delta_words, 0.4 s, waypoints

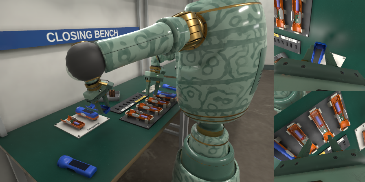R 67 350 899, -19 96 -21, -78 -28 -56, 56. L -173 339 700, 17 96 22, -58 28 -77, 36. Base. Camera 452, -2 35 94, 100 5 0

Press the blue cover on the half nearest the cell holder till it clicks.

R left 31 up 31 away 4 tipnear 19 ccw 5 tipleft 21 L right 65 up 19 away 60 tipaway 23 ccw 1 tipright 17 close 8 B500500500
